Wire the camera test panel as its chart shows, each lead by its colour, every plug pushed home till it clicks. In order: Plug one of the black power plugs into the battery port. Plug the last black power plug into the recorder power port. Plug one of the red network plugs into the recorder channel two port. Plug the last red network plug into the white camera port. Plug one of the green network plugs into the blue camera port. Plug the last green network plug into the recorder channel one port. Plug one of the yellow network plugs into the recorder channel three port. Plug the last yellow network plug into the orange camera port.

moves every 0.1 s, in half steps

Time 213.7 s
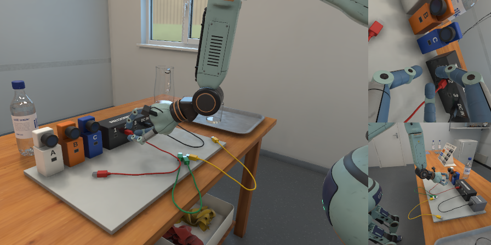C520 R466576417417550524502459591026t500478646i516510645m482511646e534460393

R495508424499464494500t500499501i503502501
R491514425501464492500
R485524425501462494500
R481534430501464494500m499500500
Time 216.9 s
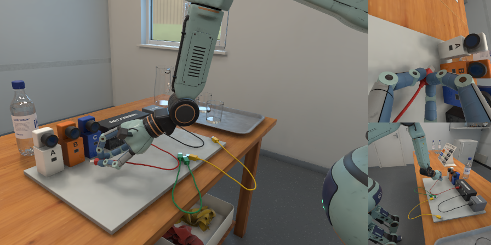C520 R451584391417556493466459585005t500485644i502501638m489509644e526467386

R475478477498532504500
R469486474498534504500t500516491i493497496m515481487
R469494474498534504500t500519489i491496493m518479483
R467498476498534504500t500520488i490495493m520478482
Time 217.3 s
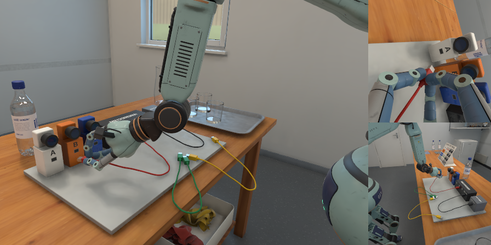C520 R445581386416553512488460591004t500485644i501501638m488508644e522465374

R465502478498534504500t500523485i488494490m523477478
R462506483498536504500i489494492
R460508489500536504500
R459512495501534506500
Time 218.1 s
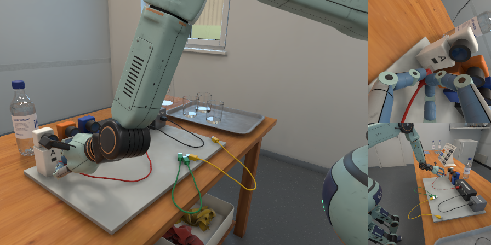C520 R429584384427549548533463587004t500485644i500501637m488508644e513476356

Rt499521487i494497496m521477480
Rt499516491i500501501m515480486
Rt499516491
R498500500t499516491i501501501
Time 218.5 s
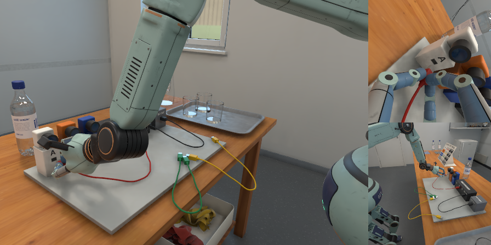C520 R429584385427548549533463587004t500485644i501501638m488508644e513477356

R488496503504498498500t499517490
R480494504505494495500
R485498506503494496500t499518490i499499500m516479485
R493504509502498498500t499518489i498499499m517478483
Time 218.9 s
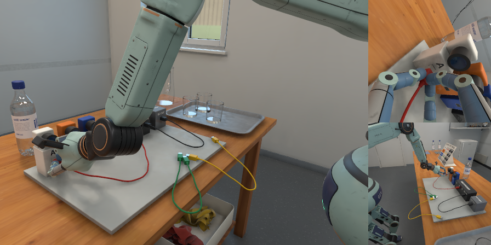C520 R426584386427549548529459586005t500485644i501502638m488508644e513477357

R495504509t499519489
R493502505t499519488i498498498m518478482
R489500505t499520488i497498498m519477482
R487500508t499521487i496497497m520477480
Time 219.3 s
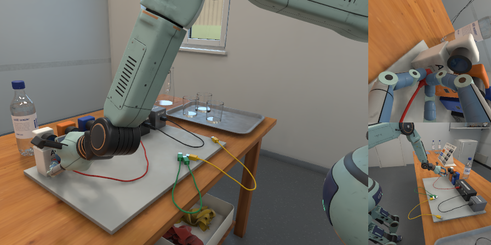C520 R425584387427549548529459586004t500485644i501502638m488508644e513479357

R485502510t499524485i493496495m523475477
R483502510t499524484m524475475
R481502512t499524484m523475476
R480502515t499523486m522476478
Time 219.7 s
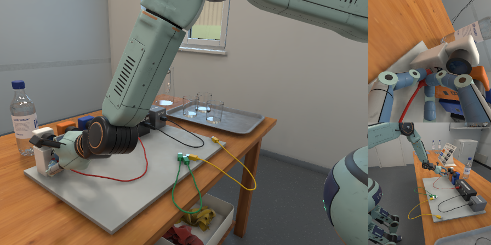C520 R423584388427549548529459586004t500486644i501501638m487508644e513480358

Rt500521487i487492489m527484479
R489504507
hold
hold
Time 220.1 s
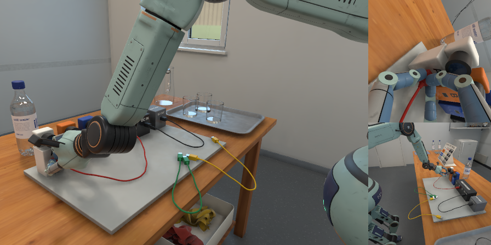C520 R422584388427549548529459586004t500486644i501502637m488509643e513480358

R495502505t500511494i493495495m514491491
R500500500t500499500i500500501m500499500
R500500500t500498500i501501500m498500500
Rm499500500
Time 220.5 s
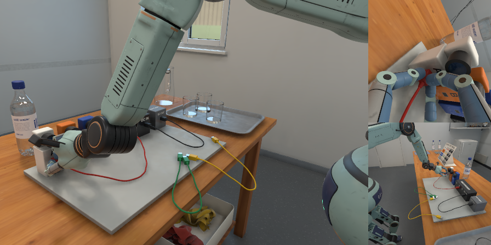C520 R422584388427549548529459586008t500483644i501502638m486510644e513479358

hold
Rt500501500
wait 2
R519482490500502500500t500499500i502501501m499499500
R540464479500506500500i502501500
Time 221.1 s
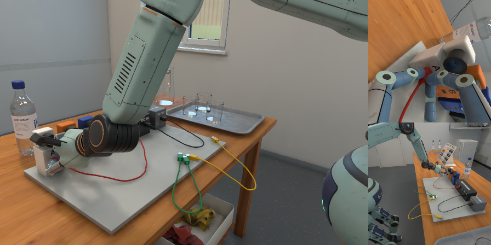C520 R425582387428549549531459586009t500483644i502503638m486509644e513478357

R567460484500516498500t500500499
R586470496500528496500t500498501i509504504m498501501
R595482507500534496500t500496502i512506507m496502502
R594492515498536496500t500496502i513506507m496502502
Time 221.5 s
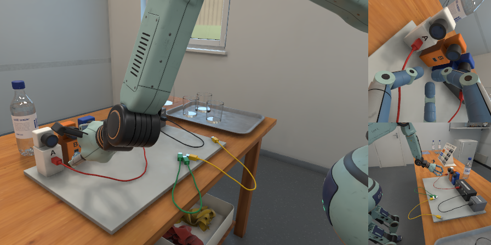C520 R444576387439551561546459579019t500480645i512507643m483510645e517466353

R591496521498538496500i509505505m496501502
R589500521500538496500t500498501i506503503
R587504522497538494500
R583506522498538496500m499501500
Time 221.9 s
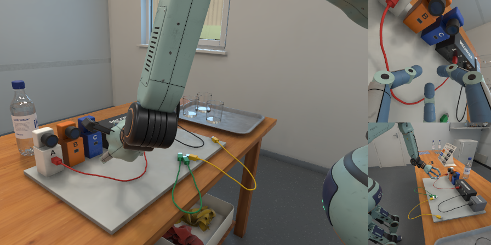C520 R461576391456554572562460567028t500478646i519511646m481511647e519462351

R584506524498538496500
R586508526498538496500
R588512528498538496500
R588516532498538496500i501500500
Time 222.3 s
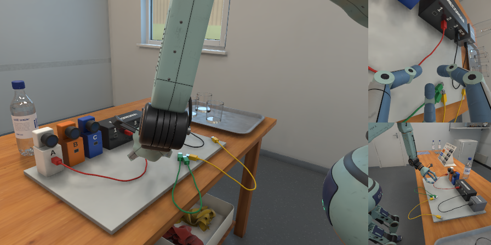C520 R483579397481556580579460547029t500477647i519511647m480512646e519461352

R589520534496538497500
R584526532496536498500
R568530528498528498500
R543530521498518498500
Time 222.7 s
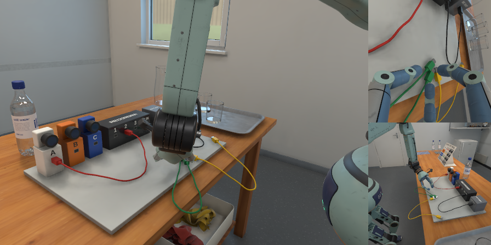C520 R498584403498558581586460531030t500477647i520511647m480512646e519463356

R522520511500510498500
R506508503500504500500
hold
hold
